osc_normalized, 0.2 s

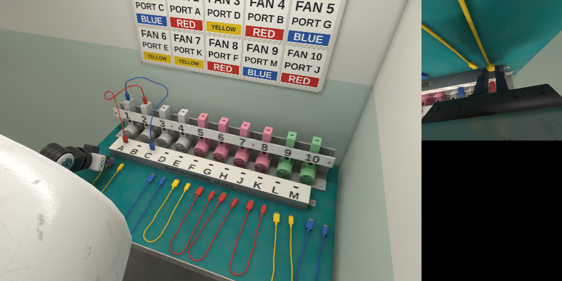R 665 333 31, 71 6 -70, -9 100 0, 16. Base. Camera 186 -261 691, 69 31 -65, 40 -92 -1

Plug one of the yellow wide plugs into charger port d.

[-0.007, -0.039, 0.263, 0.054, 0.003, -0.060, 1.00, 0.000, 0.000, 0.000]
